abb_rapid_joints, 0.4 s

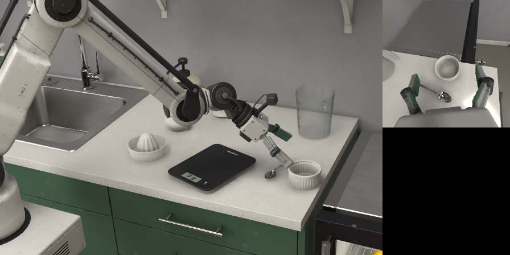R joints 44 36 140 -26 48 -144, 545 -611 1007, 26 -70 -67, -94 -34 0, 126. Torso joints 353. Camera -812 -1061 1817, 78 43 -45, 45 -89 -7
MoveAbsJ [44.1,36.1,139.9,-25.8,48.0,-144.2], vmax, fine, tool0;
g_MoveTo 126.0;
Set_torso [353.4];

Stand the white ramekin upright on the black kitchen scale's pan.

MoveAbsJ [45.7,44.7,142.8,-24.5,47.3,-146.1], vmax, fine, tool0;
